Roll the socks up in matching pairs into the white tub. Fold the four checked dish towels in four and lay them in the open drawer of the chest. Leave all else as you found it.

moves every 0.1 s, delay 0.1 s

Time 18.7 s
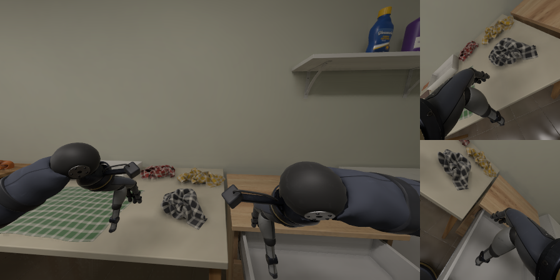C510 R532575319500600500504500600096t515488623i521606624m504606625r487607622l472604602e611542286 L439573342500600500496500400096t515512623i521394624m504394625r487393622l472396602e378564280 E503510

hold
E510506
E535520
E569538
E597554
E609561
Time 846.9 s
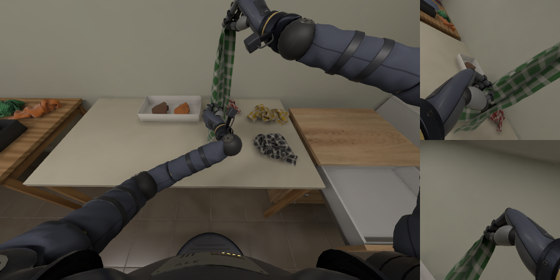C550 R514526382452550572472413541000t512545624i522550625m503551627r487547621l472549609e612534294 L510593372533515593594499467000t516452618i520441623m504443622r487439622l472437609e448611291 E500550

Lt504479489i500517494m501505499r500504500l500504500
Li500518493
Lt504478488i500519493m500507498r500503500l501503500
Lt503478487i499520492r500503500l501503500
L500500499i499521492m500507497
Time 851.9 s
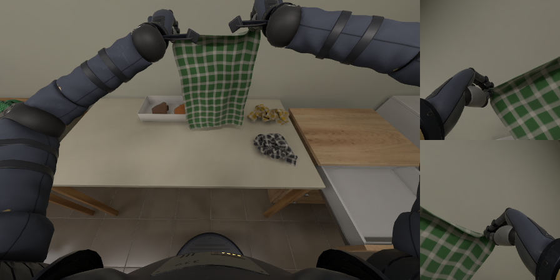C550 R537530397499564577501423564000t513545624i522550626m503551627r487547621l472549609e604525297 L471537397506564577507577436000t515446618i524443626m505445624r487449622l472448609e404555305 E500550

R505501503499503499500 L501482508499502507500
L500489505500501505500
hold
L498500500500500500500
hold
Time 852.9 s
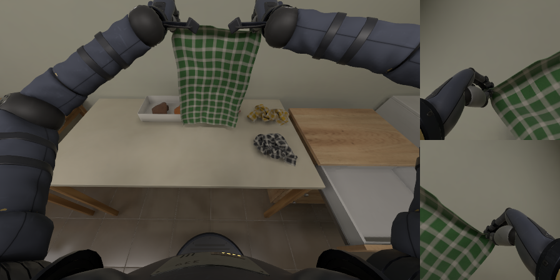C550 R539533400502565576502424565000t513545624i522550626m503551627r487547621l472549609e603526299 L471533402502564577498577436000t515446618i524443626m505445624r487449622l472448609e407550306 E500550

R503518511 L503518511e503506502
R503518507e499505502 L502517507e502508501
R502517504501500500500e500507502 L501517504e501509500
R501516502e501511503 L501516502
R501518501e502511502 L501517500
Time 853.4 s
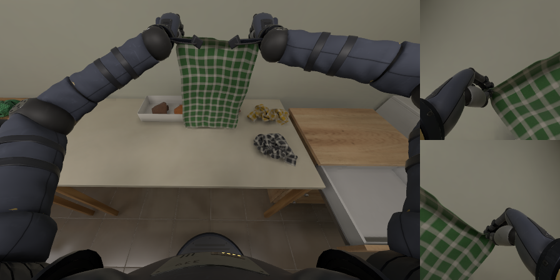C550 R540542404502564577502423564000t513545624i522550626m503551627r487547621l472549609e602530300 L473542406502564577498577436000t515446618i524443626m505445624r487449622l472448609e409554307 E500550

R501518498 L501518497
R501518493 L499518493
R500517486 L499517486
R499517481 L499517481
R499517479 L499517479
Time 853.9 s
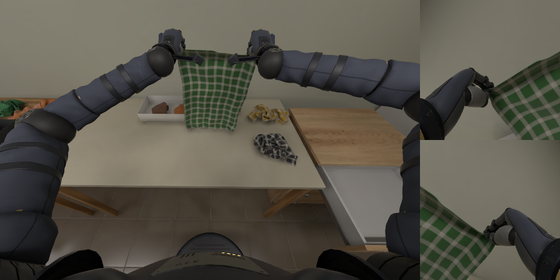C550 R541552400502564577502423564000t513545624i522550626m503551627r487547621l472549609e605536300 L473552402502564577498577436000t515446618i524443626m505445624r487449622l472448609e406560305 E500550

R500517479e508504495 L499517479
R500517479 L499517479
R500516477 L499516478
R499516475 L499515476e488506491
R499515474 L499515474
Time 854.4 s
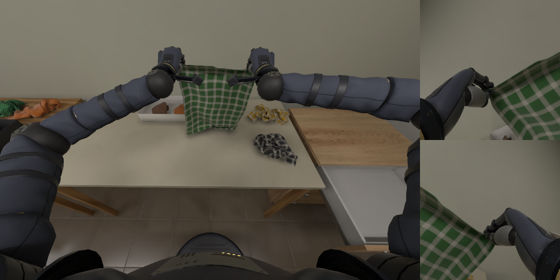C550 R540562387502564577502423564000t513545624i522550626m503551627r487547621l472549609e610540297 L472562389502564577498577436000t515446618i524443626m505445624r487449622l472448609e399567300 E500550

R499516474 L499516473
R499517473e507506495 L499517472
R499519473e505505496 L499518473
R499519474 L499519474
R499521474 L499521474
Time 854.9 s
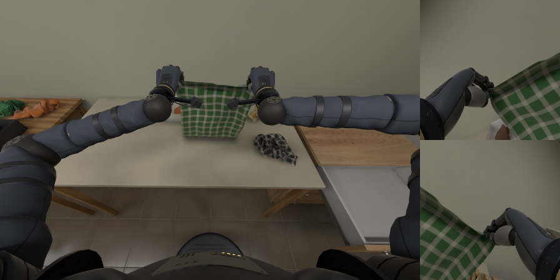C550 R540571374502564577502423564000t513545624i522550626m503551627r487547621l472549609e613543295 L472571376502564577498577436000t515446618i524443626m505445624r487449622l472448609e395571296 E500550

R500523474 L499523474e491510489
R500524475 L499525474e492510489
R499525475 L499525475e494512489
R499527475 L499527475e495515489
R499528475 L499527475e495515488
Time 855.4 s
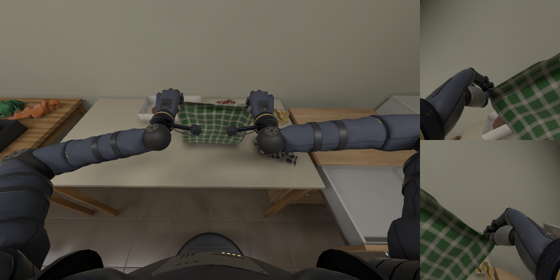C550 R539584360502564577502423564000t513545624i522550626m503551627r487547621l472549609e615550294 L472584362502564577499577436000t515446618i524443626m505445624r487449622l472448609e391578290 E500550

R499528475 L499528475e496515488
R499529475 L499529475e497515488
R499530476 L499529476e497516487
R499529476 L499529476e498515487
R499529476 L499529476e498514487
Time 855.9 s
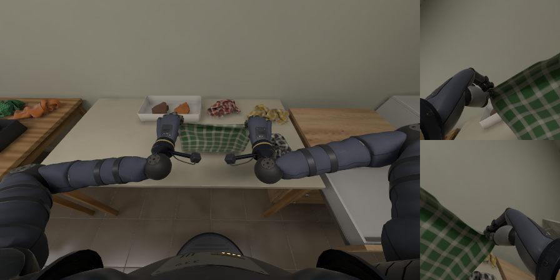C550 R539599346502564577502423564000t513545624i522550626m503550627r487547621l472549609e614560294 L471599348502564577498577436000t515446618i524443626m505445624r487449622l472448609e389586283 E500550

R499529476e499531494 L499529476e499515487
R499528476e502539486 L499529476e499515486
R500528476e503540482 L500528475e500514487
R500527476e502538480 L500526476
R500527477e502533480 L500526477
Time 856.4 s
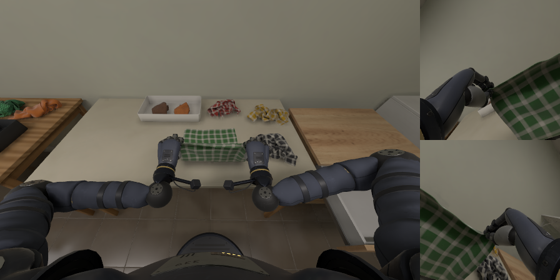C550 R538615333502564577502423564000t513545624i522550626m503550627r487547621l472549609e614578290 L471614335502564577498577436000t515446618i524443626m505445624r487449622l472448609e389594276 E500550

R500526477498500500500e501527481 L499526477498500500500
R499525478496500500500e501525481 L499525477496500500500
R499523478496500500500e501523481 L499524478496500501500
R499523478496500500500e501521480 L499523479496500501500
R500522479496500500500e499517483 L499522479496500500500
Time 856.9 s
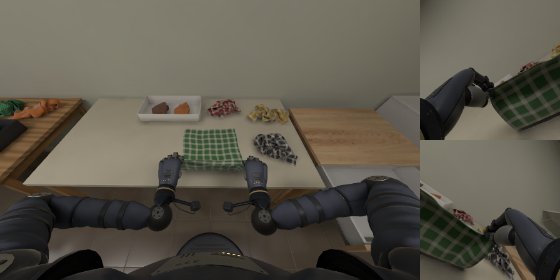C550 R538628321502568574502426568000t513545624i522550626m503551627r487547621l472549609e614593279 L471628322502568574498574432000t515446618i524443626m505445624r487449622l472448609e389600270 E500550

R500522480496500500500 L499521480496500500500
R499521481497500500500e498514486 L499521480496500500500
R499520481497500500500e499515482 L499520481496500500500
R499519481496500500500 L499519482497500500500
R500519482496500500500 L500518482497500501500
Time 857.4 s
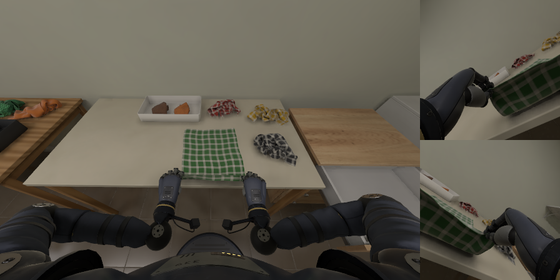C550 R538640310502572569502431572000t513546624i522550626m503551627r487547621l472549609e614602270 L470640311502573569498569427000t515446618i524442626m505445624r487449622l472448609e389604264 E500550

R500518483496500500500 L500518483496500501500
R499517484496500500500 L499517484495500500500
R499516485495500500500e499508488 L499517485495500500500
R499516485495500500500e501508484 L499516485496500500500
R500515486496500500500 L500515485496500500500
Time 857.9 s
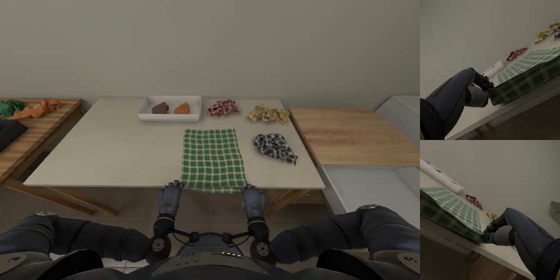C550 R537650301502578563502437578000t513546624i522551626m503551627r487547621l472549609e613606265 L470649302502578563498563422000t515446618i524442626m505445624r487449622l472448609e390608259 E500550

R500515486496500501500 L500514486496500500500
R500514487496500501500 L499514487496500500500e502503498
R499514487496500500500 L499514487496500501500
R499513487496500500500 L499514487496500501500
R500513487496500500500 L500513487496500500500
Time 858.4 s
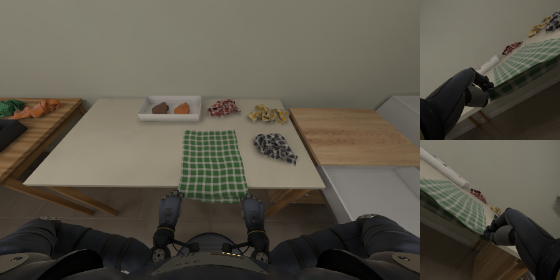C550 R537658292501582557503443582000t513546624i522551626m503551627r487547621l472549609e612610259 L470658294501582557498557418000t515446618i524442626m505445624r487449622l472448609e391610256 E500550

R500513487497500500500 L500512487496500500500
R500512488497500500500 L499512489497500500500
R500507493 L499508493498500500500
hold
hold
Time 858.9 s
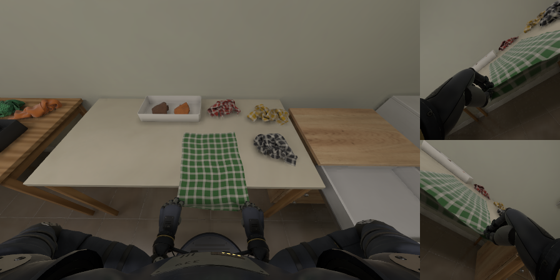C550 R537663288501584553503447584000t513546624i522551626m503551627r487547621l472549609e611612257 L470663289502585553498553415000t515446618i524442626m505445624r487449622l472448609e392612254 E500550

hold
Rt507535480i497478489m502486492r500501500l500501500 Lt504482488i495521490m500509496r500499500l500499500
R500500500t505517491i498493497m501498496r499509501l497508501 Lt502497498i497510495m500500499r500492500l498492501
Rt503490499i499511500m501514498r499516501l498517501 Lt499521505i496495499m499489501r500482501l499486501
Rt502475501i499519501m500518500r499525501l500523500 Lt498532506i494485500m500486500r500480500l500481500
Rt503472501i499520500m501515499r500517500l502517499 Lt500537507i497484500m500487501l501487500
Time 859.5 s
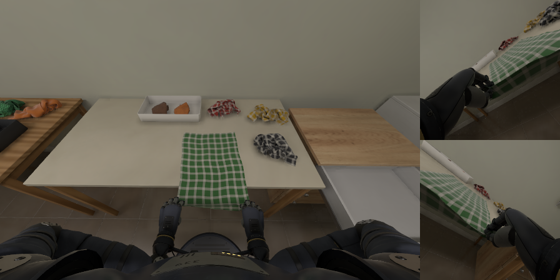C550 R537663288501585553503447585000t513544622i521556626m504558626r486558622l470560610e611612257 L470663289502585553498553415000t515452620i524440625m504440625r487438623l471438610e392611254 E500550

Ri500515499m500512499r501509499 Lt500522502i497488500m500490500l501491499
Rt500494500i500505499m500505499r501503499l501504499 Lt500507500i498496500m500495500l501496500
Lt500499500
hold
Rt500501500
